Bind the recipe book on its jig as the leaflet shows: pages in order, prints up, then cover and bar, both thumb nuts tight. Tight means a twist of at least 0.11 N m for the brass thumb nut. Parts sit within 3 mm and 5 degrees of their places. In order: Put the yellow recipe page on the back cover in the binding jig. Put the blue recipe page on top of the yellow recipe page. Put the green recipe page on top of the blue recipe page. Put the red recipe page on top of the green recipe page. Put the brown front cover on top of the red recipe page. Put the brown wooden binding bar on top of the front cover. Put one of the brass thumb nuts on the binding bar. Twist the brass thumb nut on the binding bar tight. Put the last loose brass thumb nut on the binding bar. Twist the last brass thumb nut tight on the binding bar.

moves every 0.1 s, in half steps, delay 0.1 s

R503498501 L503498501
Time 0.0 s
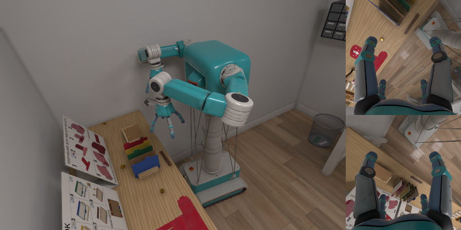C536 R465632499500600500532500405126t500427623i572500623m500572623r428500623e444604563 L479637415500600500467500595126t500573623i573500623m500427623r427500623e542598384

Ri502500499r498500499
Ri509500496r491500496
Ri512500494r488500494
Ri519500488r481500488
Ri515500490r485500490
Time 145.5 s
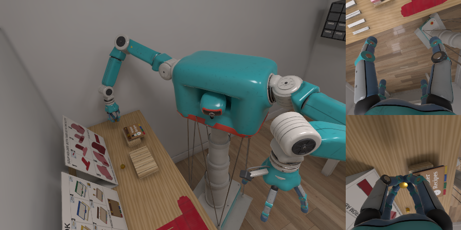C536 R388682498499600499590501457011t500493622i507500622m500518623r483500623e424575531 L552625320501600500419500559126t500573623i573500623m500427623r427500623e619595330

R541500476500408500500i487501492m498483491r517501491
R538500478500406500500i487501493m498483492r517501491
R533502480500406500500i487501493m498483492r517501491
R527502483499406498500i487501493m498483492r517501491
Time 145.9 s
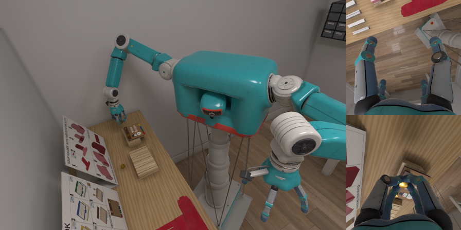C536 R396682493498600500597502525011t500493622i507500622m500518623r483500623e424574531 L552625320501600500419500559126t500573623i573500623m500427623r427500623e619595330

R522500486499408498500i487501492m498483491r517501491
R518500491500412500500i487501492m498483491r517501491
R512500493500432500500t499507497i487501492m498483491r517501491
R508500498500454500500i487501492m498483491r518501491
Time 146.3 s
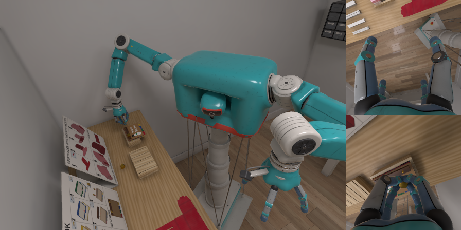C536 R399683490499600499565501576011t500493622i507500622m500518623r483500623e424575531 L552625320501600500419500559126t500573623i573500623m500427623r427500623e619595330

R504498500500476500500i487501492m498483491r518501490
Rt499507496i487502492m498483491r518501490
Rt499507496i487502492m498483491r518502491
Rt499507496i487502493m498483491r518502491
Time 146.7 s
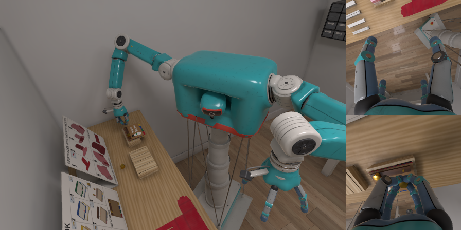C536 R400683490499600499556501583011t500493622i507500622m500518623r483500623e424575531 L552625320501600500419500559126t500573623i573500623m500427623r427500623e619595330

R498500501t499506496i487502492m498483491r518502490
R496512500t499506496i487502492m498483491r518502490
R493526499t499506496i487502492m498483491r518502490
R493534499t499506496i488502492m498483491r518502490
R494534501t499506497i488502493m497483491r518502491
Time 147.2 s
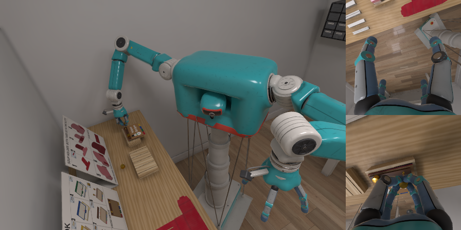C536 R399687490499600499556501583011t500493622i507500622m500518623r483500623e422580532 L552625320500600500419500559126t500573623i573500623m500427623r427500623e619596330

R498524501t499506497i488502493m497483491r518502491
R501516502t499506497i488502493m497483491r518502491
R501510502t499506496i488502493m497483491r518502490
R500506500t499506496i488502493m497483491r518502490
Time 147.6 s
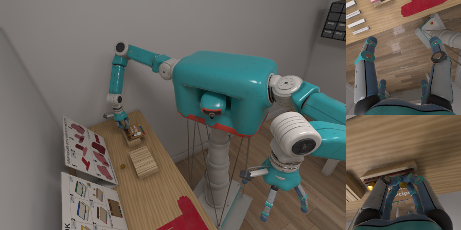C536 R398693490499600499556501583011t500493622i507500622m500518623r483500623e421584532 L552625320500600500419500559126t500573623i573500623m500427623r427500623e619596330

R500502500t499506497i488502493m497483491r518502490
Rt499506497i488502493m497483491r518502490
Rt499505498i491502495m497485493r516502492
Rt499503499i493502497m497487494r513502494
R501498502498508501500t499503499i493502497m497487494r513502494
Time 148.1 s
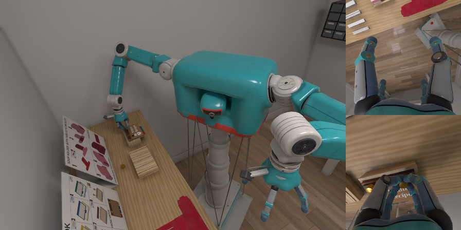C536 R398693490499600500556501583012t500492622i508500622m500518623r483500623e421585532 L552625320500600500419500559126t500573623i573500623m500427623r427500623e619595330

R500500504498548501500t499504498i491502495m497485493r515502493
R501500506500594500500t499504498i492502496m497486494r515502493
R501498506500616500500i492502495m497486493r515502492
R501498506500622500500t499505497i490502494m497484492r517502491
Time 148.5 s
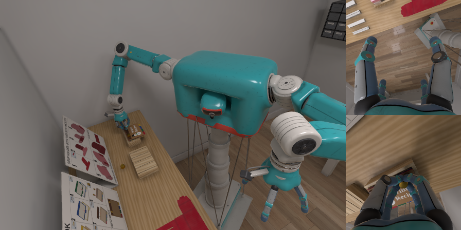C536 R398693491499600499587502549012t500492623i508500623m500518623r483500623e421584532 L552625320500600500419500559126t500573623i573500623m500427623r427500623e619596330

R503498505500622500500t499506496i488502493m497483491r518502490
R505498504500620500500t499503498i493502496m497487493r514502493
R506498503500620500500i493502497m497487494r513502494
R506498503500622500500t499503499i493502497m497487494r513502494
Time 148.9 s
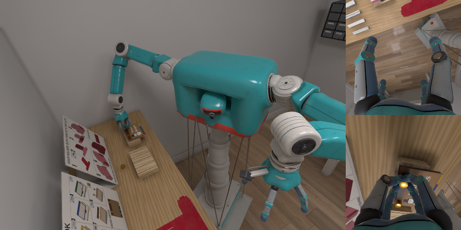C536 R399693492499600499593501463012t500492622i508500623m500518622r483500622e421583532 L552625320501600500419500559126t500573623i573500623m500427623r427500623e619596330

R507498501500622500500t499503498i493502496m497486493r515502492
R506498499500620500500t499504498i492502496m497486493r515502492
R506498499500620500500t499504498i492502496m497486493r515502492
R507498496500622500500t499505498i491502495m497485493r515502492
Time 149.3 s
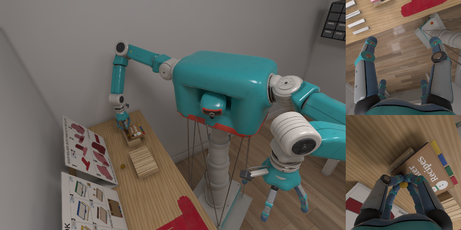C536 R400693492499600499529500404012t500492622i508500623m500518622r483500622e421583532 L552625320501600500419500559126t500573623i573500623m500427623r427500623e619595330

R506498494500622500500t499504498i491502496m497486493r514502493
R503498494498620501500t499505497i490502494m497484492r516502492
R502498495498620501500t499506496i488502493m497483491r518502490
R501498493500622500500t499507496i487502492m497482490r518502490
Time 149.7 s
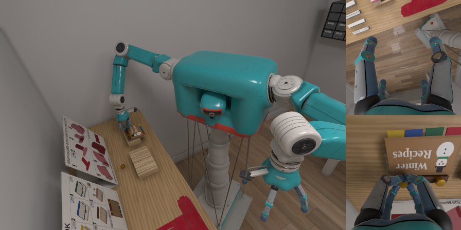C536 R401693490498600499444498417012t500492622i508500623m500518622r483500623e421584532 L552625320501600500419500559126t500573623i573500623m500427623r427500623e619595330

R499498494500622500500t499507497i488502493m497482491r518502491
R497498495500620500500t499506497i488502493m497483491r518502490
R495496496500620500500t499506496i488502493m497483491r518502490
R494498497500622500500t499506496i488502493m497483491r518502490
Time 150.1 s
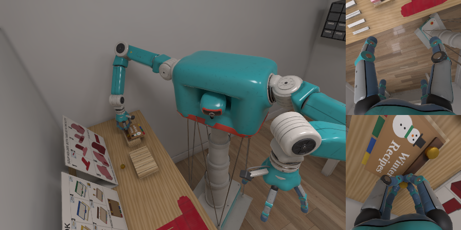C536 R401693489499600499400499492011t500492622i507500622m500517622r483500622e421585532 L552625320500600500419500559126t500573623i573500623m500427623r427500623e619596330

R495498498498622501500t499506496i488502493m497483491r518502490
R494496501498620501500t499506497i488502493m497483491r518502490
R494496501500620500500t499506497i488502493m497483491r518502490e497498495
R495498503500622500500t499505498i491501495m498487494r514501493
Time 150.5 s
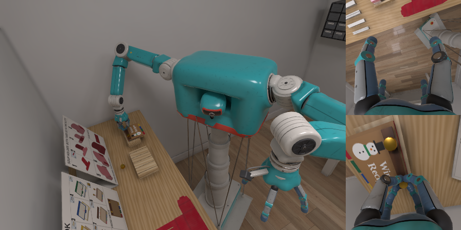C536 R399693488499600499432500573012t500492622i508500622m500517622r483500622e420586532 L552625320501600500419500559126t500573623i573500623m500427623r427500623e619596330

R493498504500622500500t500502499i497500498m499495498r505500498
R496498505500612500500t500499500i501500500m500501500r499500500
R497498504500572500500t500498500i502500500m500502500r498500500
Rt500497500i503500500m500503500r497500500
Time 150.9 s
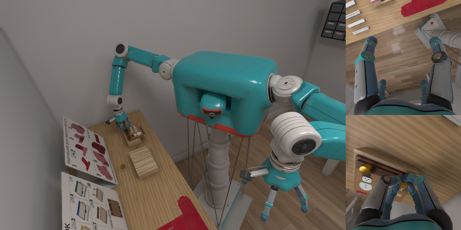C536 R398693489499600499508501600014t500491622i509500623m500519623r481500623e420585532 L552625320500600500419500559126t500573623i573500623m500427623r427500623e619596330

R501498502t500496500i504500500m500504500r496500500
Rt500488500i514500500m500510500r491500500
Rt500488500m500507500r493500500
Rm500503500r497500500
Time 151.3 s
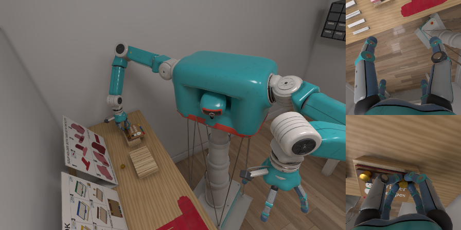C536 R398693489499600499513501599029t500483622i516500623m500525623r475500623e420585532 L552625320501600500419500559126t500573623i573500623m500427623r427500623e619596330

R500496500500492500500t500496501m500497501r502500501
R501496502500450500500
R503498501500406500500m500497500r502500500
R504498503500384500500
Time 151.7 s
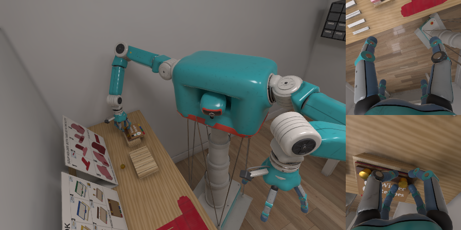C536 R398693489499600499488501599034t500477623i523500623m500525624r475500624e420585532 L552625320501600500419500559126t500573623i573500623m500427623r427500623e619596330

R505496504500380500500
R505496504500378500500
R504498503500378500500
R501498502500378500500
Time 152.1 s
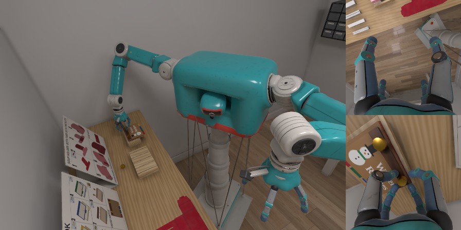C536 R399693490499600499415499553033t500477623i524500623m500524623r476500623e421585532 L552625320501600500419500559126t500573623i573500623m500427623r427500623e619596330

R501496502500378500500
R500496500500380500500
R500498500500380500500
R501498502500378500500
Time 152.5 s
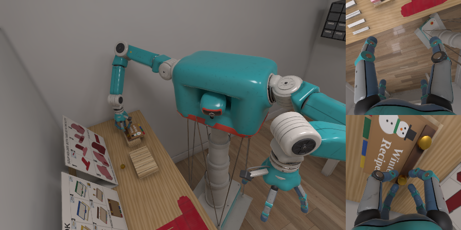C536 R399693490498600499406498467033t500477623i524500623m500524623r476500623e421584532 L552625320501600500419500559126t500573623i573500623m500427623r427500623e619596330

R501498502500378500500r501500500
R501498502500378500500
R501498502500378500500
R501498502503380501500
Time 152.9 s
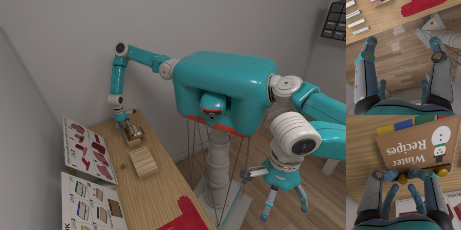C536 R399693490499600499468498405033t500477623i524500623m500524623r477500623e421584532 L552625320501600500419500559126t500573623i573500623m500427623r427500623e619596330

R501496502501380502500
R502496499500378500500
R503498501502378499500
R501498502500378500500
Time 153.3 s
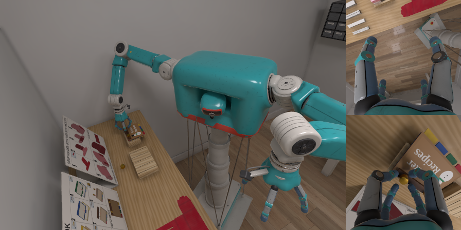C536 R399693490498600499554500416033t500477623i524500623m500524623r477500623e421584532 L552625320501600500419500559126t500573623i573500623m500427623r427500623e619596330

R501498502500378500500
R501498502500380500500
R503498501500380500500t500505500i497500500m500496500r504500500
R501498502500378500500t500506500i496500500r505500500
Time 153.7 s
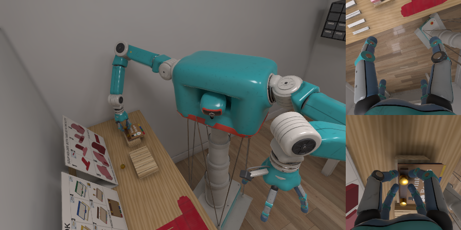C536 R399693490499600499599501489033t500477623i524500623m500524623r477500623e421584532 L552625320501600500419500559126t500573623i573500623m500427623r427500623e619596330

R501498502500378500500m500495500r505500500
R501498502500378500500t500506500i496500500m500495500r505500500
R501496502500388500500t500506500i496500500m500495500r505500500
R501496502500428500500t500506500i496500501m500495500r505500500
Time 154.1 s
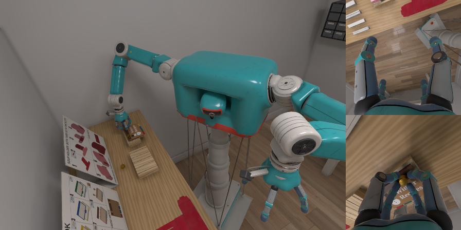C536 R399693490499600499570502571020t500484624i519500623m500518623r483500623e421584532 L552625320501600500419500559126t500573623i573500623m500427623r427500623e619596330

Rt500501499i496500500m500495500r505500500
R501498502500496500500i495500500m500499500r501500500
Ri494500500
R501498502500508500500t500502499i499500499m500497498r503500498
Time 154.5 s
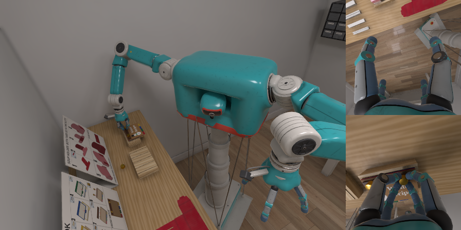C536 R399693490499600499554502584017t500485623i515500624m500516624r485500624e421584532 L552625320501600500419500559126t500573623i573500623m500427623r427500623e619596330

R501498502500550500500t500507497i494500496m500490496r511500495
R503498501500594500500t500510496i489500494m500486494r515500493
R500498500500616500500i489500494m500488494
R500498500500620500500t500509496m500488494
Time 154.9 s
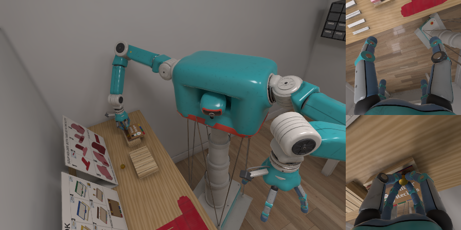C536 R399693490499600499586501551014t500486623i514500623m500514623r486500623e421584532 L552625320501600500419500559126t500573623i573500623m500427623r427500623e619596330

R501498502500622500500t500510495i488500494m500487493r514500493
R501498502500622500500i486500493m500485493r516500492
R501498502500622500500t500512494i485500492m500484491r517500491
R500498500500620500500
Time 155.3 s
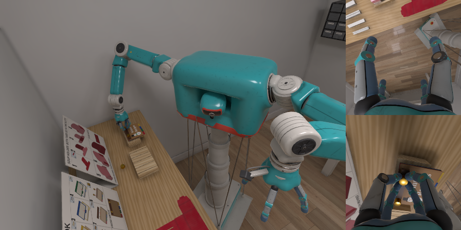C536 R399693490499600499594501465014t500487623i514500622m500514623r487500623e421584532 L552625320501600500419500559126t500573623i573500623m500427623r427500623e619596330

R501498502500620500500
R501498502500622500500
R501498502500622500500
R501498502500622500500
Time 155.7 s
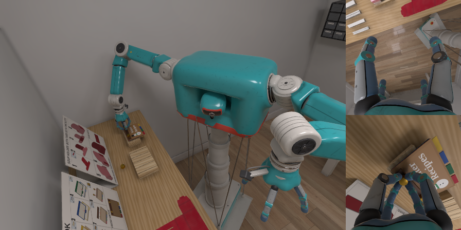C536 R399693490499600499531499405013t500487623i514500622m500514623r487500623e421584532 L552625320501600500419500559126t500573623i573500623m500427623r427500623e619596330

R501498502500620500500
R500498500500620500500
R500498500500622500500
R500498500500622500500
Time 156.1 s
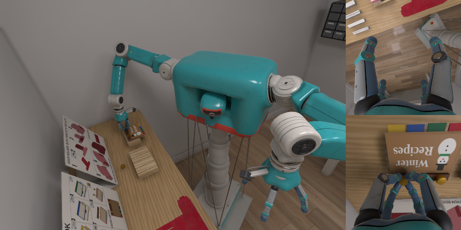C536 R399693490499600499445499416013t500487623i514500622m500514623r487500623e421585532 L552625320501600500419500559126t500573623i573500623m500427623r427500623e619596330

R500498500498620501500
R500498500498620501500
R500498500500622500500
R501498502500622500500
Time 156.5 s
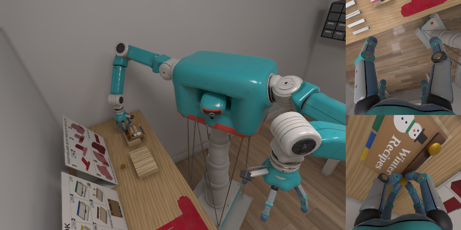C536 R399693490498600499400498490013t500487623i514500622m500514623r487500623e421585532 L552625320501600500419500559126t500573623i573500623m500427623r427500623e619596330

R501498502498622501500
R501498502498620501500
R500498500500620500500
R500498500500622500500t500509495i489500494m499488494r513500493
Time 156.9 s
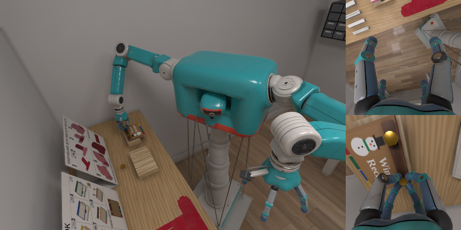C536 R399693490499600499430500572013t500487623i514500622m500514623r487500623e421585532 L552625320501600500419500559126t500573623i573500623m500427623r427500623e619596330

R501498502498622501500t500503498i496500498m500496498r505500498
R501498502498614501500t500499500i501500500m500501500r499500500
R501498502500572500500t500498500i502500500m500502500r498500500
Rt500497500i503500500m500503500r497500500
